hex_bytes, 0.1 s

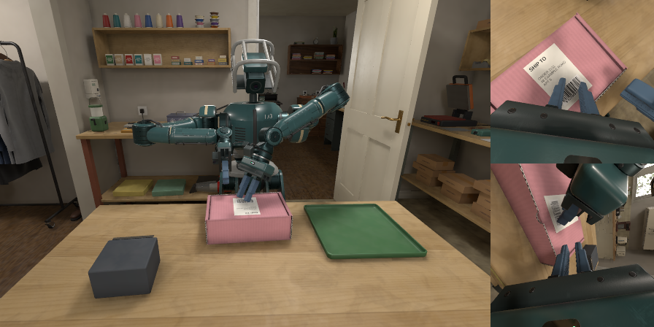R -66 329 781, 8 48 -87, 3 -87 -48, 13. L -4 365 723, -40 85 -34, -65 0 76, 26. Base. Camera 1303, 0 33 94, 100 0 0

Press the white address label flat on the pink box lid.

800800800800800800E197FB7FC804806806800C33800800800
